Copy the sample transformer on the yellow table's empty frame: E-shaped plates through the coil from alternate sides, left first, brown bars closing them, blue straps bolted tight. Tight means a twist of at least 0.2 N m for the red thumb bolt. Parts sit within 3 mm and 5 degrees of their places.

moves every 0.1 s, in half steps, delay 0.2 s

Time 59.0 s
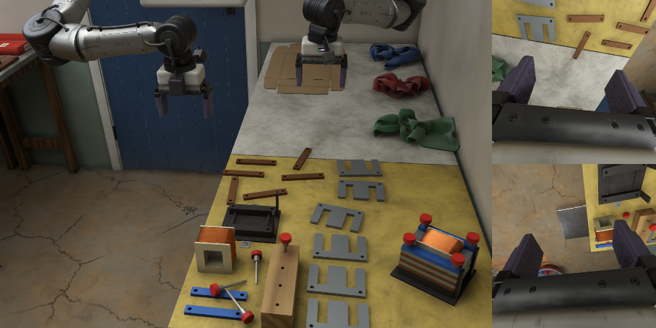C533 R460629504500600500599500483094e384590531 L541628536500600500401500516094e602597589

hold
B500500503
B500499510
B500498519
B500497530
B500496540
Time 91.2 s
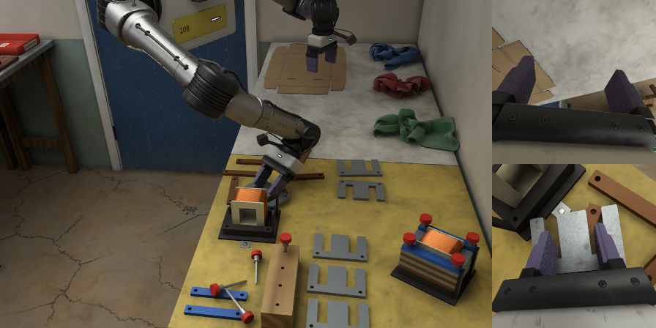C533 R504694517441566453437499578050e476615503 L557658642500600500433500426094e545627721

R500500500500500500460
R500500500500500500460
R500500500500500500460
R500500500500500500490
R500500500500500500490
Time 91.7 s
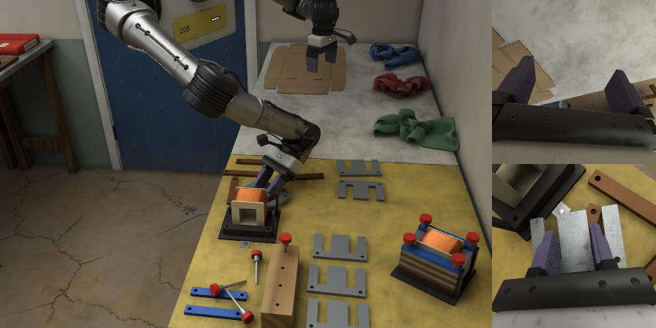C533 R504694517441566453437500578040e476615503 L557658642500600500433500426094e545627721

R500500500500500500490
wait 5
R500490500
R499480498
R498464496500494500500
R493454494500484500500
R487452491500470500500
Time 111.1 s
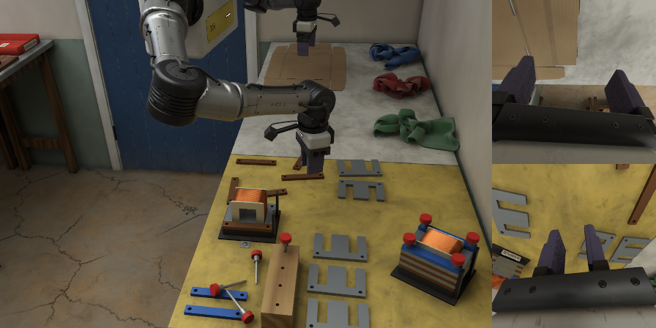C533 R533668502500600500476500597028e463599467 L548658681500600500467500406094e506627750

hold
hold
R501504488498494501522
R501508473499488503500
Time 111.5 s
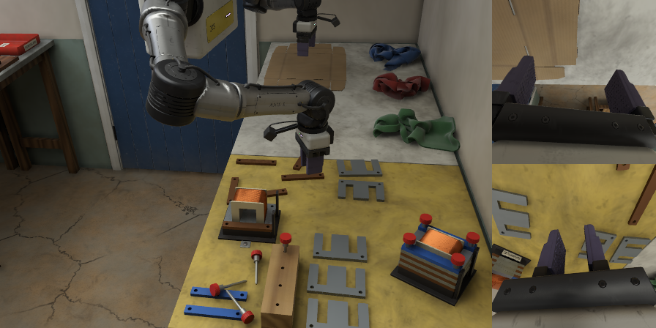C533 R533668502501600500476500597028e462599467 L548658681500600500467500406094e506627750

R504516450498476505500
R505524429495466509500
R507530409493456510500
R508532397492450510500
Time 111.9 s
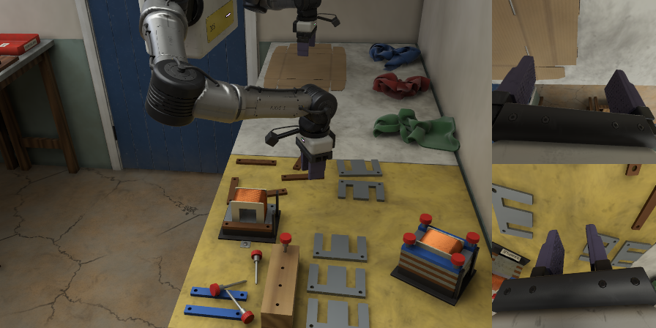C533 R533670494498600499465500594041e462599467 L548658681500600500467500406094e506627750

R510534390492448510500
R510536390492448510500
R510536390489446509500e522504505
R510536390488446508500
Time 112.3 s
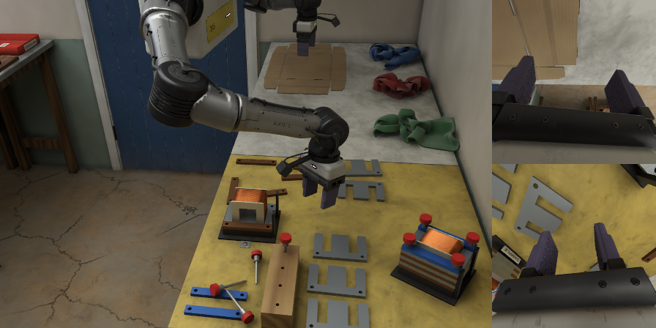C533 R535677473492599492435501576050e464601468 L548658681500600500467500406094e506627750

R513534389485446507500
R511534389485448507500
R512532400487452506500
R510528414489458505500
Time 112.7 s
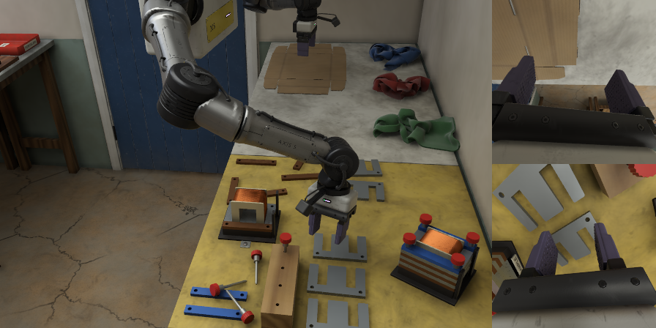C533 R537684451491598481411501546050e470603469 L548658681500600500467500406094e506627750

R507520438492470501500
R504512461494480501500
R503504483
hold
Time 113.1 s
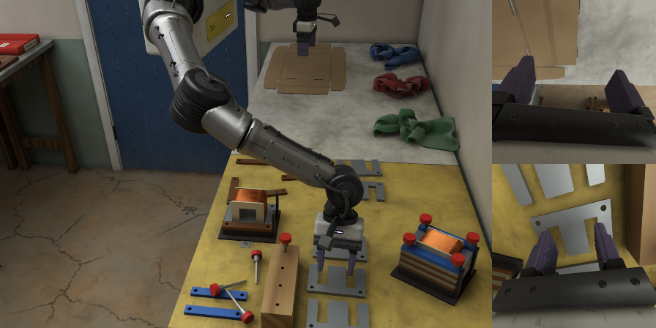C533 R539689435494596473402500521050e474606471 L548658681500600500467500406094e506627750

hold
R500500500
hold
R500506500
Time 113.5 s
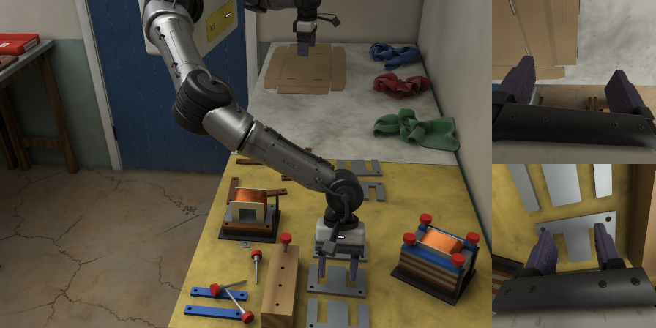C533 R539690434495596472402500519050e474606471 L548658681500600500467500406094e506627750

R502512499
R502522499
R500528500
R498528501
R500522500
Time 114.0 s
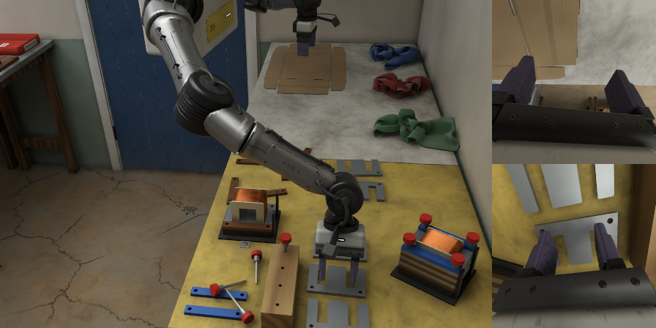C533 R539693433495596472402500519050e476609473 L548658681500600500467500406094e506627750

R500518500
R500512500
R500506500
hold
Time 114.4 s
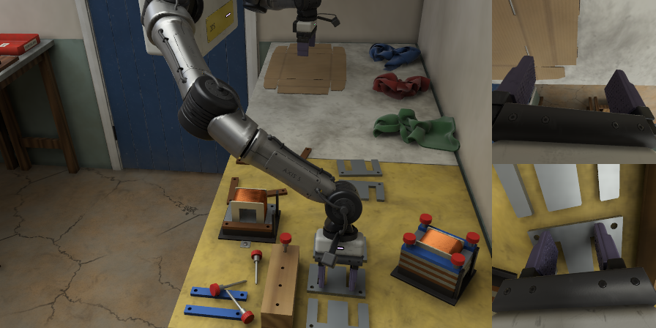C533 R539697433495596472402500519050e477611474 L548658681500600500467500406094e506627750

hold
R500500500500500500460
R500500500500500500460
R500500500500500500460
hold
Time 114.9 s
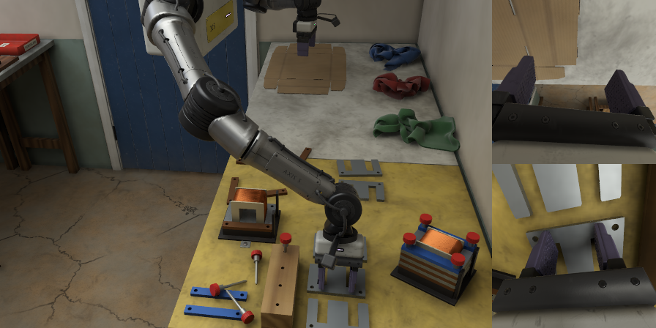C533 R539698433495596472402500519050e477611474 L548658681500600500467500406094e506627750

R500500500500500500460
R500500500500500500490
R500500500500500500490
R500500500500500500490
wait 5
R500494500e501490497
R500484500
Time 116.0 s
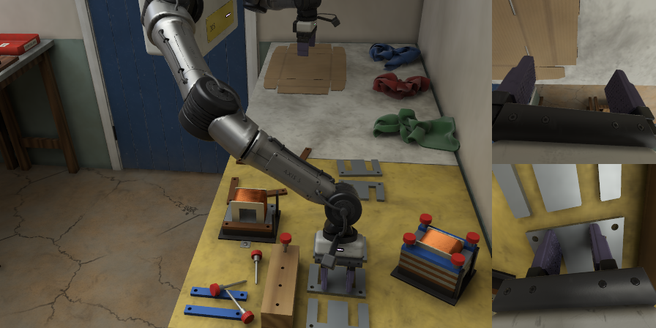C533 R539698433495596472402500519039e477611474 L548658681500600500467500406094e506627750

R498466501
R494450501
R488430503
R485420507
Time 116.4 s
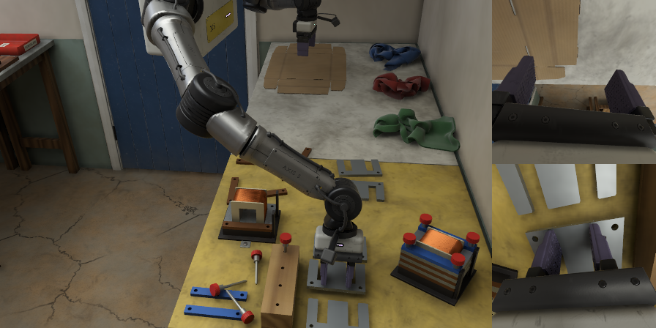C533 R538692434495596472402500519039e475607472 L548658681500600500467500406094e506627750

R484414507
R482414508
R479414512
R473418514500498500500e448458486
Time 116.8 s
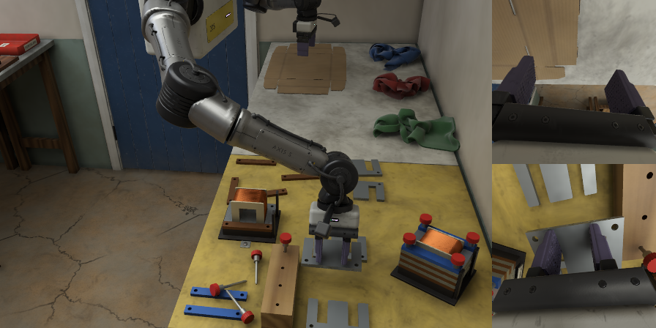C533 R535676436495596472402500519039e465599467 L548658681500600500467500406094e506627750

R461432520e444466488
R446448527e434474490
R424470536e418480493
R411486545
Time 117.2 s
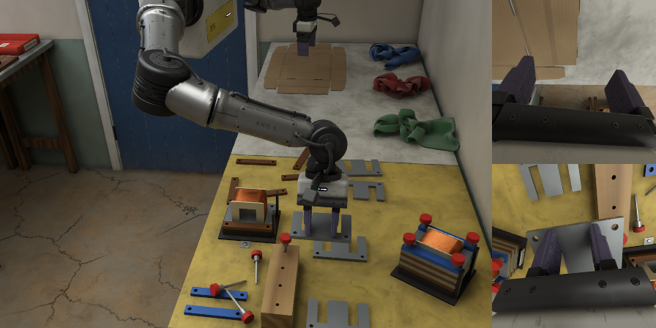C533 R527662440495596471402500518039e453592465 L548658681500600500467500406094e506627750

R400496550
R400500552
R410510548503498501500
R420522541
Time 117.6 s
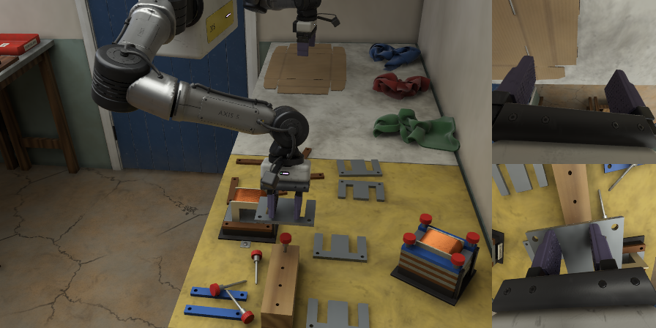C533 R508660449495596471402501518039e433589465 L548658681500600500467500406094e506627750

R436542533
R452560524
R466574517
R473576514
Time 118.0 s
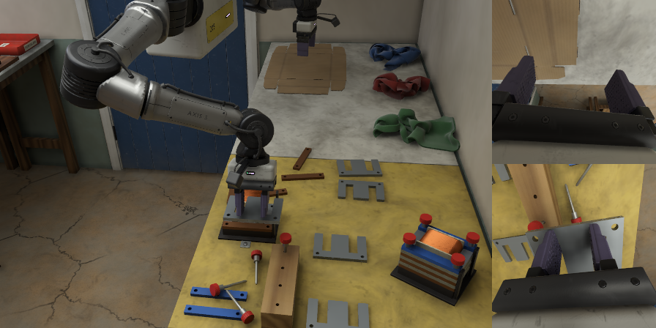C533 R494668457495596472401500517039e423588467 L548658681500600500467500406094e506627750

R479572512
R483564510
R488544508
R491524504
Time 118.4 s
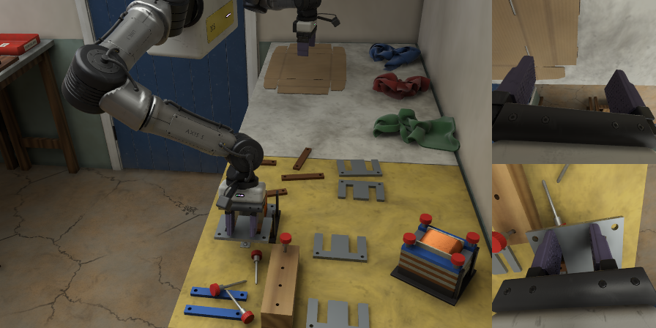C533 R490684459495596472401500517039e426591467 L548658681500600500467500406094e506627750

R496508502
hold
hold
hold
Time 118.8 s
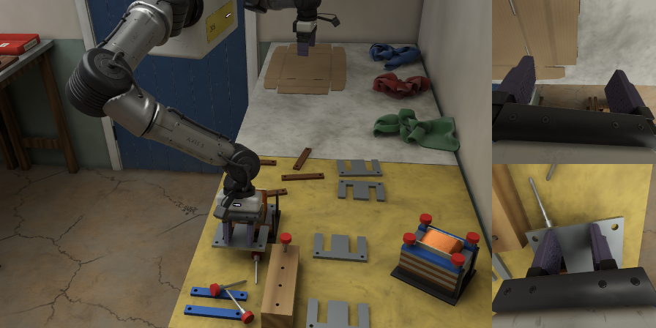C533 R488688460495596472401500517039e427592467 L548658681500600500467500406094e506627750

R501488497
R501478497
R500458500
R500440500
R503426501
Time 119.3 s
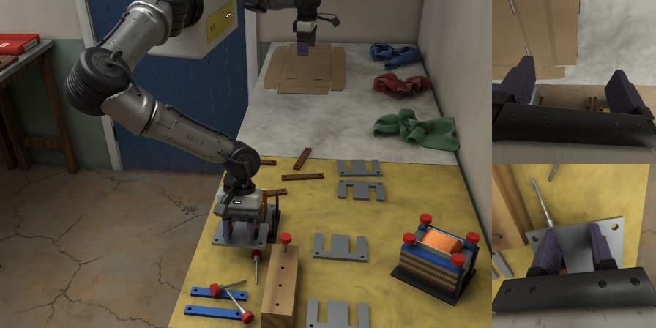C533 R488683460495596472401500517039e425591467 L548658681500600500467500406094e506627750

R509422505
R525432517
R542450529
R566472545
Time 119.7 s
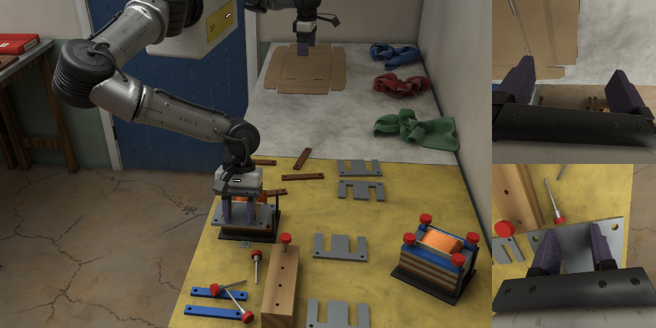C533 R490669461495596472401500517039e420588468 L548658681500600500467500406094e506627750

R580486556e579514482
R591494564
R593496565
R589500565500500500500
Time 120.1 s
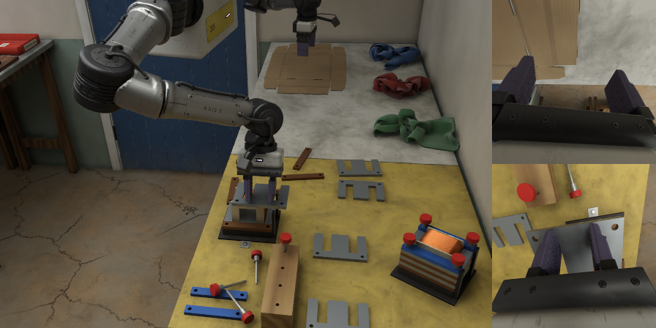C533 R506665472495596472401500517039e435590465 L548658681500600500467500406094e506627750

R585504562
R575516554
R564532545
R546554534e568524513
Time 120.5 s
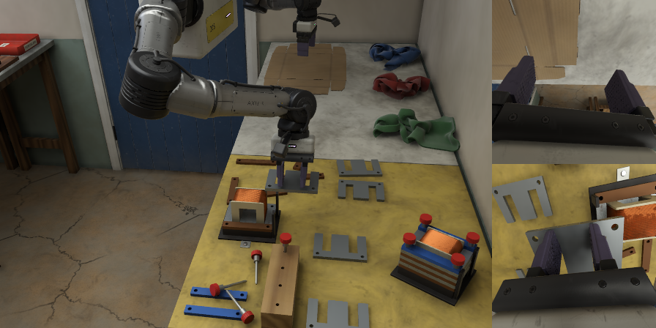C533 R523667485495596471401500517039e456595465 L548658681500600500467500406094e506627750

R533568525
R523578516
R519582513
R517576512
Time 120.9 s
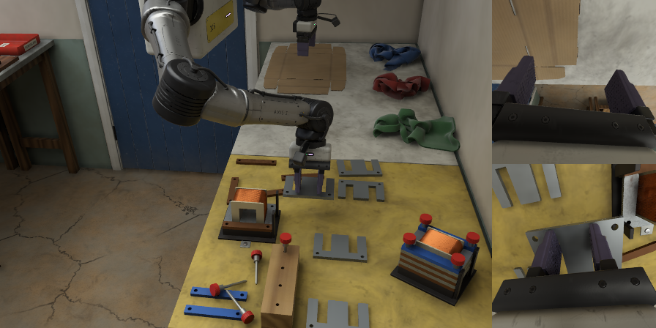C533 R531680490495596471401500517039e468601469 L548658681500600500467500406094e506627750

R514566511
R510550507499500498500
R505534502
R502518499
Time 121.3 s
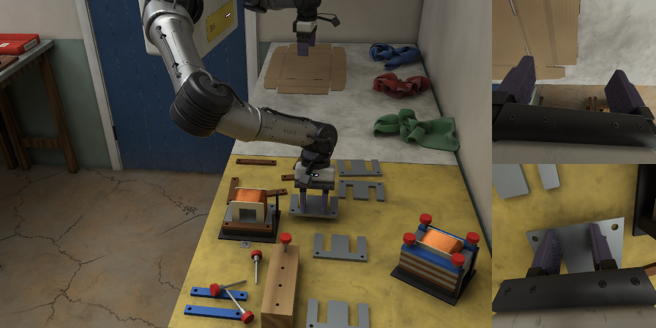C533 R534695493495596471401500517039e475609472 L548658681500600500467500406094e506627750

R500512500500500500510
hold
hold
hold
